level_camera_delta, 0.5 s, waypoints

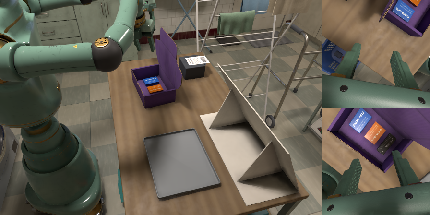R -67 471 882, 19 97 16, 94 -13 -31, 52. L -67 487 1152, 18 94 -30, -78 -5 -63, 50. Base. Camera 726, 0 68 74, 100 0 0

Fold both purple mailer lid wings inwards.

R529447541503440486500 L533546446496539487500
